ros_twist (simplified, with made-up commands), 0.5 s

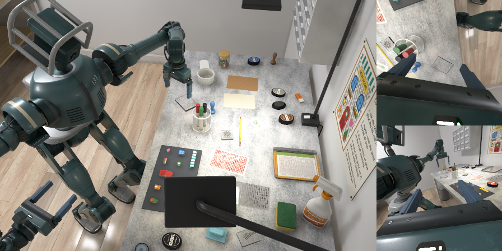R 365 -313 239, -13 99 0, 99 13 0, 90. L 321 318 183, 1 0 -100, -100 3 -1, 110. Base. Camera 998 -484 1086, -42 54 -73, 80 60 -2

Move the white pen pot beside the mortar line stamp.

right_twist: {linear: {x: 0.000, y: 0.000, z: 0.000}, angular: {x: 0.00, y: 0.00, z: 0.00}}
right_gripper: {position: 0.090}
left_twist: {linear: {x: 0.000, y: 0.000, z: 0.000}, angular: {x: 0.00, y: 0.00, z: 0.00}}
left_gripper: {position: 0.110}
cmd_vel: {linear: {x: 0.015, y: 0.068}, angular: {z: -0.146}}
